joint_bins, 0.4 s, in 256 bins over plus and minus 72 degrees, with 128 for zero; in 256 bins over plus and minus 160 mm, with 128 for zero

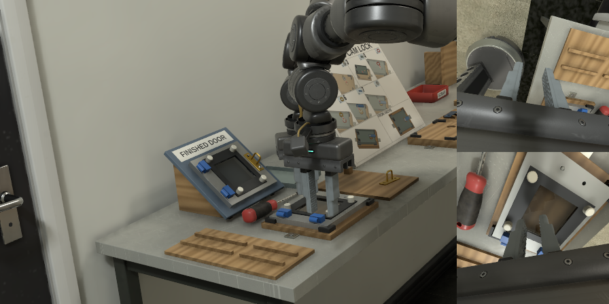R joints 103 -3 -114 86 -66 15 77, 515 3 60, 0 0 -100, -98 -22 0, 20. L joints 116 40 -119 118 -70 12 47, 469 283 119, 0 0 -100, 87 -49 0, 31. Torso joints 735. Base. Camera 395 1465 560, 18 -95 -27, -98 -16 -11

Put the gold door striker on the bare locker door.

135 142 123 163 137 119 90 47 128 128 128 128 128 128 128 71 128 128 128 128
